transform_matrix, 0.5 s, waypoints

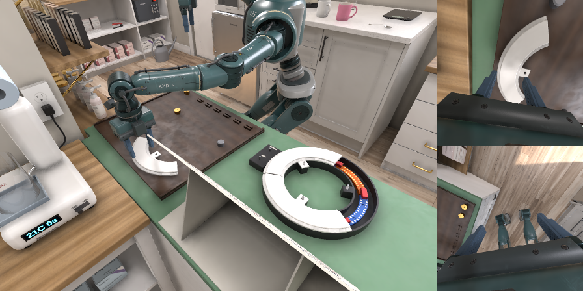R 416 -29 233, 0 0 -100, 0 -100 0, 110. L 452 656 67, 0 0 -100, -65 -76 0, 55. Base. Camera 130 1200 559, 11 -75 -65, -99 -11 -5
right matrix: 1.000 -0.001 0.000 0.416 -0.001 -1.000 0.001 -0.029 0.000 -0.001 -1.000 0.233; gripper: 0.110
left matrix: 0.756 -0.655 0.004 0.452 -0.655 -0.756 0.000 0.656 0.002 -0.003 -1.000 0.067; gripper: 0.055
base: 0.000 0.000 0.000

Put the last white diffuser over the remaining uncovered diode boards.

right matrix: 1.000 0.000 0.000 0.416 0.000 -1.000 0.001 -0.028 0.000 -0.001 -1.000 0.233
left matrix: 0.749 -0.662 0.007 0.459 -0.662 -0.749 0.006 0.660 0.001 -0.009 -1.000 0.063
